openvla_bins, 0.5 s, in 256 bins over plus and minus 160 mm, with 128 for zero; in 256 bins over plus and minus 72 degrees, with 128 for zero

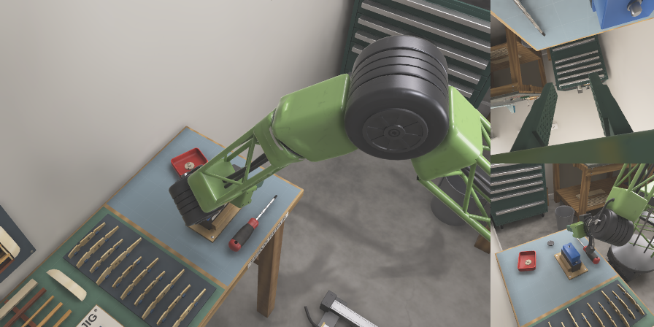R 17 32 1120, 47 -15 87, -81 -45 36, 44. Base. Camera 1886, -1 -62 -79

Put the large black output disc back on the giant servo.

132 131 167 88 106 145 108 128 128 128
